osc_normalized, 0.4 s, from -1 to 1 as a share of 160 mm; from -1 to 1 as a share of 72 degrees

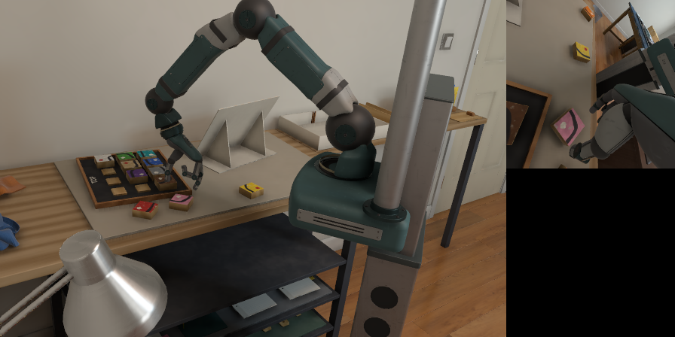R 503 -9 88, 13 23 -97, -94 -29 -19, 44, tips 15 6 124, 15 87 125, 7 44 74. Base. Camera -82 1109 708, 29 -86 -41, -93 -35 8

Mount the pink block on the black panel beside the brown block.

[-0.001, -0.004, -0.011, 0.142, -0.180, 0.375, 0.08, 0.000, 0.000, 0.000, 0.000, 0.000, 0.000, 0.000, 0.000, 0.000, 0.000, 0.000, 0.000]
